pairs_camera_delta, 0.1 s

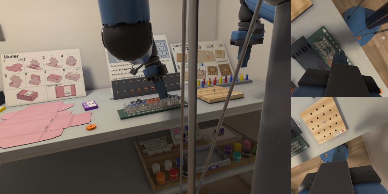R 380 -131 639, 8 91 42, 100 -7 -4, 2. L 72 -7 653, 35 93 12, -50 29 -81, 4. Base. Camera 250, -8 -96 -28

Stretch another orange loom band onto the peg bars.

R: position x=+0 y=+0 z=+0 rotation rx=+0.1 ry=+0.0 rz=+0.0 grip=+4 | L: position x=-5 y=+0 z=+0 rotation rx=+0.3 ry=-10.3 rz=-7.8 grip=+3 | base forward=+0 left=+0 turn_left=+0.0
